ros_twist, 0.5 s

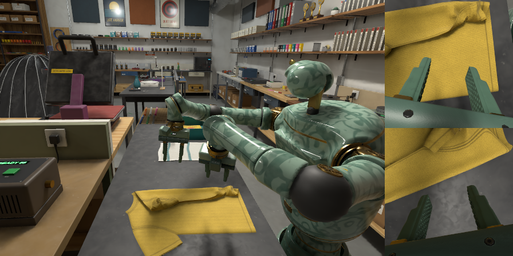R 618 -88 962, 8 5 -100, 98 -18 7, 49. L 473 52 963, -10 -38 -92, -92 39 -7, 48. Base. Camera 634 690 1349, -11 -94 -32, -99 11 2

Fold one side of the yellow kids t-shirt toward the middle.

right_twist: {linear: {x: 0.017, y: 0.041, z: -0.042}, angular: {x: 0.10, y: -0.04, z: -0.53}}
right_gripper: {position: 0.051}
left_twist: {linear: {x: -0.047, y: -0.050, z: -0.041}, angular: {x: 0.16, y: -0.18, z: -0.62}}
left_gripper: {position: 0.048}
cmd_vel: {linear: {x: 0.000, y: 0.000}, angular: {z: 0.000}}
